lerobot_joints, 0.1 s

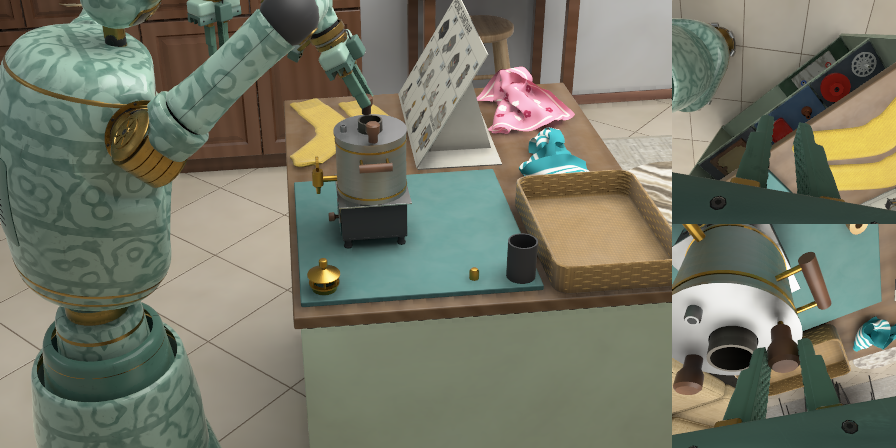R joints 148 17 -120 101 130 -94 135, 550 -114 278, 39 -25 -89, 55 83 1, 25. L joints 118 73 -79 123 162 -139 36, 402 330 257, -1 0 -100, 95 32 -1, 19. Torso joints 214. Base. Camera -177 -1683 1024, 33 79 -51, 91 -41 -4
{"right_j1.pos": 148.0, "right_j2.pos": 17.1, "right_j3.pos": -119.8, "right_j4.pos": 101.5, "right_j5.pos": 130.5, "right_j6.pos": -93.6, "right_j7.pos": 135.2, "right_grip.pos": 22, "left_j1.pos": 118.2, "left_j2.pos": 72.9, "left_j3.pos": -78.6, "left_j4.pos": 123.2, "left_j5.pos": 161.6, "left_j6.pos": -139.2, "left_j7.pos": 35.6, "left_grip.pos": 17, "t1.pos": 214.5, "forward.pos": 0.0, "left.pos": 0.0, "turn_left.pos": 0.0}

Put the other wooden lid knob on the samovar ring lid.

{"right_j1.pos": 147.6, "right_j2.pos": 17.1, "right_j3.pos": -119.9, "right_j4.pos": 101.6, "right_j5.pos": 129.9, "right_j6.pos": -93.2, "right_j7.pos": 135.4, "right_grip.pos": 0, "left_j1.pos": 118.2, "left_j2.pos": 72.9, "left_j3.pos": -78.6, "left_j4.pos": 123.2, "left_j5.pos": 161.6, "left_j6.pos": -139.2, "left_j7.pos": 35.6, "left_grip.pos": 17, "t1.pos": 214.5, "forward.pos": 0.0, "left.pos": 0.0, "turn_left.pos": 0.0}
